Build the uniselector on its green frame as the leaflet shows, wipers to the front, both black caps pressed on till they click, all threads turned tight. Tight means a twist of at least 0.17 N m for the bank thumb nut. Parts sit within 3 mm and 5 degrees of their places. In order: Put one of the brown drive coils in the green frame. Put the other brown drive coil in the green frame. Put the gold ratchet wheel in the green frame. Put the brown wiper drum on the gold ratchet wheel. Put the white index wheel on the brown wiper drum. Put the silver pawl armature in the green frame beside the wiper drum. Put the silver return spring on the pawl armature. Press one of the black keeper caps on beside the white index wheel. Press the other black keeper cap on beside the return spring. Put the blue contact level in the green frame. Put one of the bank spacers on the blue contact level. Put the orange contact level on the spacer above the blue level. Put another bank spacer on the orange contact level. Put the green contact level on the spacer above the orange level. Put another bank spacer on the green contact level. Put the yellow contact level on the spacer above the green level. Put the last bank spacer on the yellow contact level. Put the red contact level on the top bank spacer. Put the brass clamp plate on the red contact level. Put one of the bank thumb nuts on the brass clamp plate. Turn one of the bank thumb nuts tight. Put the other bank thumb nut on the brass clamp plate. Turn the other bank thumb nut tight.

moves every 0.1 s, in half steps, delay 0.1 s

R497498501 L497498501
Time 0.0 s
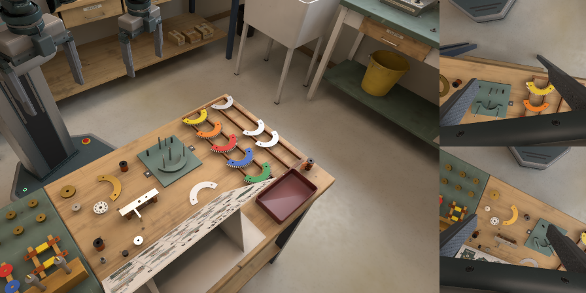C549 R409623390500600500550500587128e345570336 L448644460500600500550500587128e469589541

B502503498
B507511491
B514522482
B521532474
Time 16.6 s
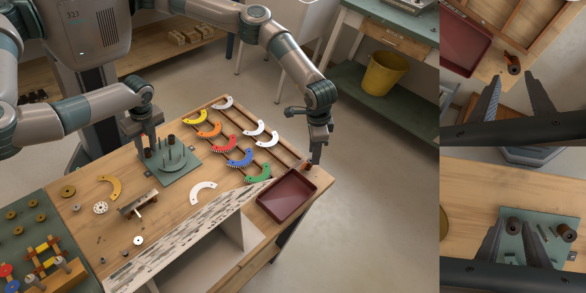C549 R452700412500600500574500567034e391615356 L594688410526597498506500600044e534613485

R491462495500502500500
R477452487500506500500
R452454469500522500526
R420464446500542500500
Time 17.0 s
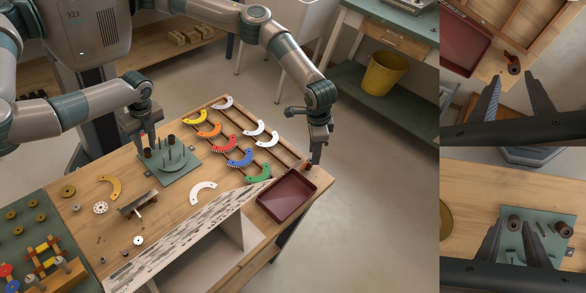C549 R450694411500600500575500566034e387611354 L594688410526597498506500600044e534613485

R393476428500564500500e366484465
R375486417500580500500e338490465
R368492412500592500500e327496476
R365496411500598500500e320504486
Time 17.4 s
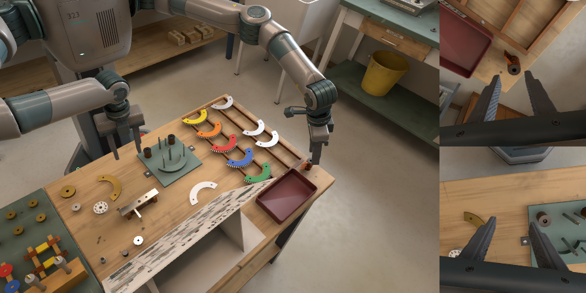C549 R433690399501600500594499534060e362609348 L594688410526597498506500600044e534613485

R365502411499598502500e319508498
R367504412499594502500e319508511
R374510419501584503500
R390514429500568500500
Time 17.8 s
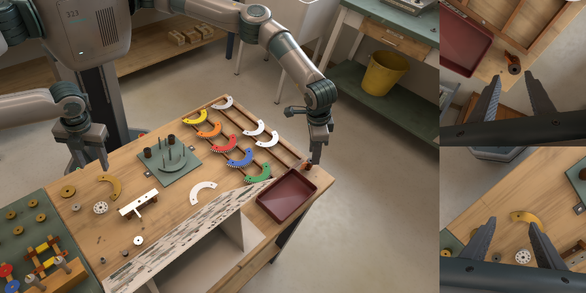C549 R411690384501600500598499479060e331610349 L594688409526597498506500600044e534613485

R416518445500546500500
R445522464499526502500
R470518482499512502500
hold
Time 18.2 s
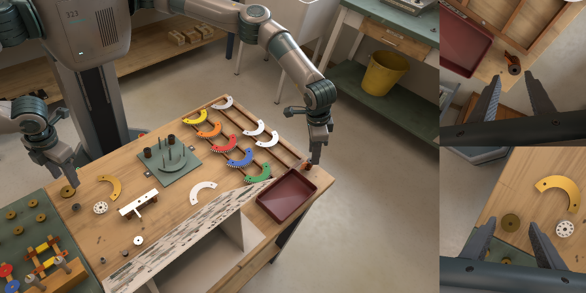C549 R397694375501600501589500454060e315613353 L594688409526597498506500600044e534613485

hold
R499500502
hold
hold
hold
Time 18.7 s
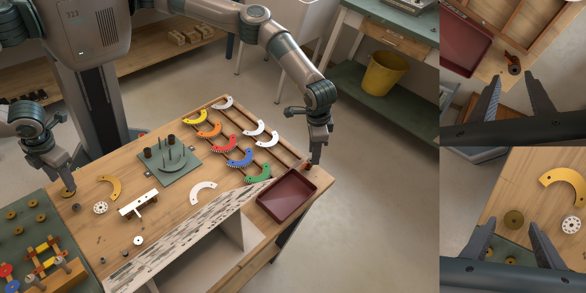C549 R396695374500600500588500453060e315613353 L594688409526597498506500600044e534613485

hold
R503498503
hold
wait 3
R501508503
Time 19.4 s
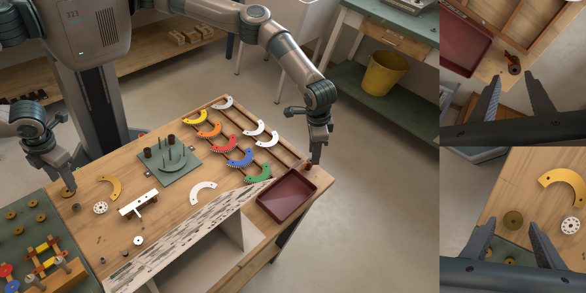C549 R397695374500600500588500453060e316613353 L594688409526597498506500600044e534613485

R503520503
R502538505
R502548505
R501544503
